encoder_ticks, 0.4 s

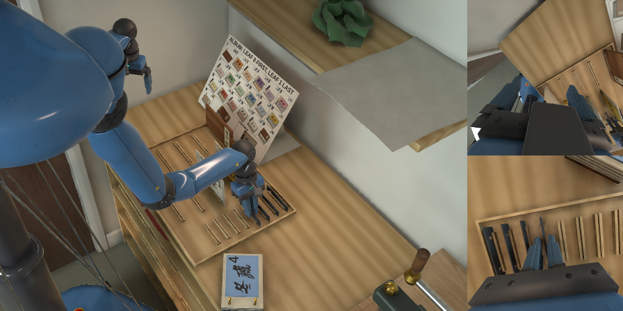R joints 20 10 74 -15 -87 -79, 438 -402 832, -13 -22 -97, -87 50 1, 15. L joints -10 30 80 0 -110 25, 596 125 1025, 0 0 -100, 26 -96 0, 94. Torso joints 806. Base. Camera -505 -810 2136, 62 31 -72, 46 -89 1
2270,2163,2886,1882,1058,1153,15,1935,2387,2962,2049,796,2335,94,806,0,0,2048

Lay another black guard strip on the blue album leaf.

2270,2164,2882,1882,1061,1154,0,1935,2387,2962,2049,796,2335,94,806,0,0,2048
